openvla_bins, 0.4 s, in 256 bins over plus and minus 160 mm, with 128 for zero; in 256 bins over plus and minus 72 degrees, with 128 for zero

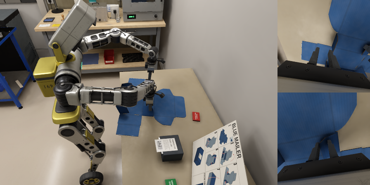R 82 105 1230, 8 75 66, -9 66 -74, 26. L 83 -124 1339, -7 73 68, -9 68 -73, 30. Base. Camera 945, 0 -73 -68

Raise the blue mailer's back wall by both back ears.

115 118 120 123 156 98 0 131 130 128 128 125 131 70 128 128 128
